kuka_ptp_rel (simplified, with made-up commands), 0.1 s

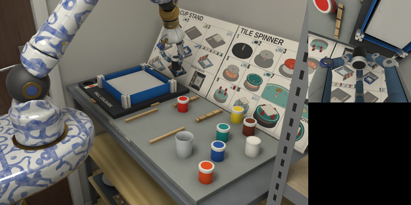R joints 6 37 21 82 -12 49 -67, 643 103 170, 24 11 -96, 10 98 14, 37, tips 0 -28 146, 22 13 146, -23 13 146. Torso joints 572. Base. Camera -85 -847 644, 47 73 -49, 83 -56 -3

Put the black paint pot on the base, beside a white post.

PTP_REL {A1 -2.86, A2 1.22, A3 -0.21, A4 -1.95, A5 -0.73, A6 0.80, A7 1.99}
GRIP(21.3)
